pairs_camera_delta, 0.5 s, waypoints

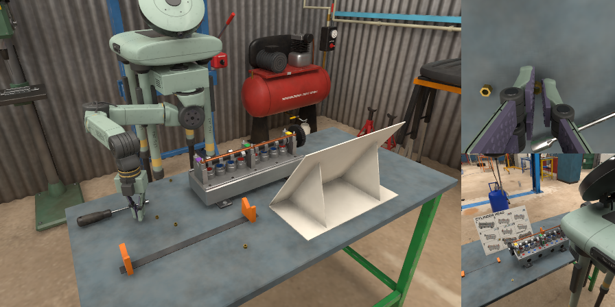R -297 192 990, 3 88 47, -100 0 5, 7. Base. Camera 652, -3 -88 -47

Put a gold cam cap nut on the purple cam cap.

position x=+100 y=-154 z=+10 rotation rx=-0.6 ry=-22.4 rz=-11.9 grip=-2 | base forward=+0 left=+0 turn_left=+0.0
